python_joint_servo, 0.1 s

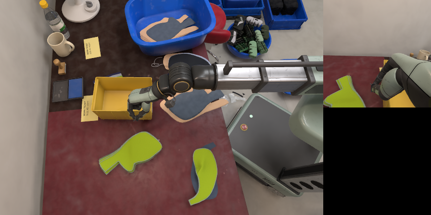R joints -39 93 112 112 12 -44 21, 613 542 171, -8 47 -88, 92 37 11, 0, tips 15 41 122, 17 55 124, 6 45 63, -10 43 56. Torso joints 528. Camera 370 682 911, 24 -28 -93, -80 -60 -2
arm.servo_j([-0.684, 1.628, 0.112, 0.112, 0.216, -0.771, 0.361])
arm.gripper.move(0.000)
arm.move_thumb(0.015, 0.041, 0.122)
arm.move_index(0.017, 0.055, 0.124)
arm.move_middle(0.006, 0.045, 0.063)
arm.move_ring(-0.010, 0.043, 0.056)
torso.move(0.528)

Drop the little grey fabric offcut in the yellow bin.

arm.servo_j([-0.636, 1.614, 0.116, 0.116, 0.187, -0.714, 0.544])
arm.move_thumb(0.021, 0.078, 0.100)
arm.move_index(0.025, 0.017, 0.099)
